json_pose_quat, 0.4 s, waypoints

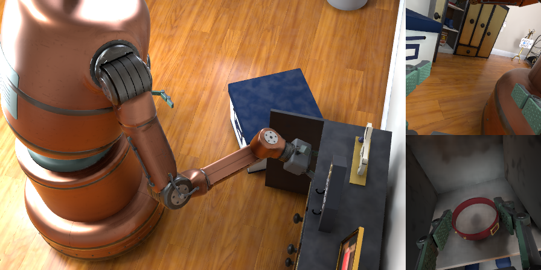R 698 -510 361, 67 -62 -41, -68 -73 0, 77. L 326 119 205, 20 -98 -7, -98 -21 7, 138. Camera -20 -1121 1877, 22 53 -82, 88 -47 -6
{"right": {"position": [0.698, -0.510, 0.361], "rotation": [0.198, 0.780, -0.308, 0.508], "gripper": 0.077}, "left": {"position": [0.326, 0.119, 0.205], "rotation": [0.450, 0.583, -0.441, 0.512], "gripper": 0.138}}

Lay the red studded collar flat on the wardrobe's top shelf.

{"right": {"position": [0.696, -0.508, 0.361], "rotation": [0.199, 0.781, -0.308, 0.506], "gripper": 0.098}, "left": {"rotation": [0.450, 0.584, -0.441, 0.512]}}
